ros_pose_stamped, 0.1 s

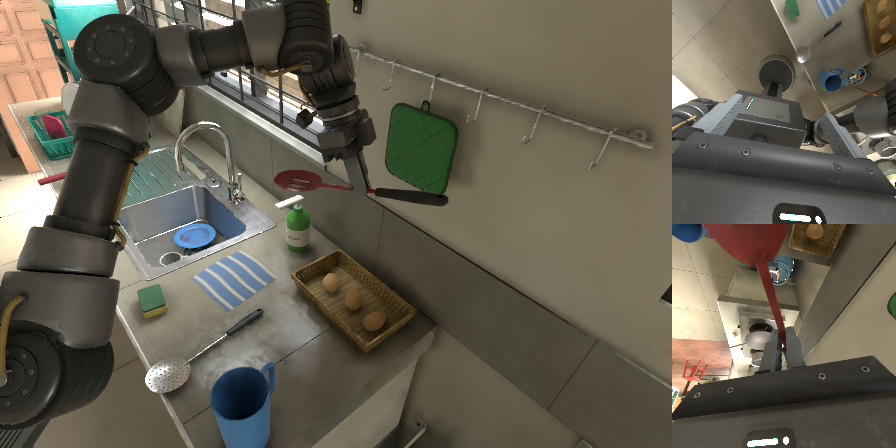R 436 -598 558, -13 -36 -92, 94 -35 0, 8. L 314 -39 804, 0 0 -100, 0 -100 0, 110. Camera -162 -578 916, 80 3 -60, 8 -100 5
right_pose: {position: {x: 0.4362, y: -0.5985, z: 0.5575}, orientation: {x: 0.804, y: 0.561, z: -0.160, w: 0.110}}
right_gripper: {position: 0.0081}
left_pose: {position: {x: 0.3143, y: -0.0388, z: 0.8044}, orientation: {x: 1.000, y: 0.000, z: -0.001, w: 0.001}}
left_gripper: {position: 0.1100}

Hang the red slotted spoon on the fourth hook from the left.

right_pose: {position: {x: 0.4435, y: -0.6186, z: 0.5842}, orientation: {x: 0.729, y: 0.654, z: -0.151, w: 0.137}}
right_gripper: {position: 0.0000}
left_pose: {position: {x: 0.3140, y: -0.0388, z: 0.8045}, orientation: {x: 1.000, y: 0.001, z: -0.001, w: 0.001}}
